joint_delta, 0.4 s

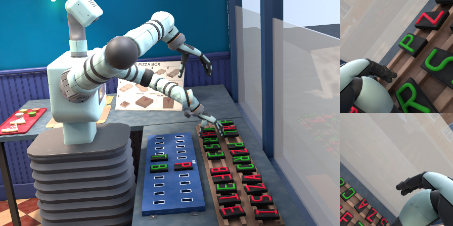R joints 107 77 -71 122 -126 100 -139, 440 -176 427, 0 0 -100, 100 0 0, 81, tips 13 -10 103, 18 89 104, 3 90 105. L joints 47 52 -62 99 49 -67 79, 520 199 52, 0 0 -100, -99 10 0, 81, tips 13 9 104, 17 -87 105, 4 -88 105. Torso joints 308. Base. Camera 349 -1604 743, 0 95 -30, 100 -2 -8

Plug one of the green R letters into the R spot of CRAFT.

L484485496476473528493500t500500500i500500500m500500500 B500500500
